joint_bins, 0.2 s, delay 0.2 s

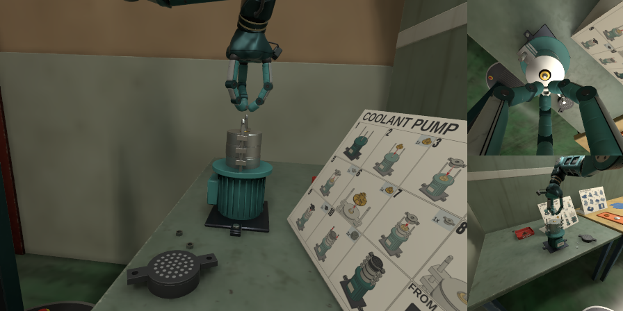R joints 6 47 49 39 -107 79, 597 13 262, 0 0 -100, 23 -97 0, 8, tips 0 -11 152, 12 7 152, -10 6 152. Torso joints 834. Base. Camera 580 -582 287, -1 97 -23, 100 2 5

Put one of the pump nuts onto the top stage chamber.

128 128 114 126 141 118 0 128 128 128 128 128 128 128 128 128 128 128 128 128
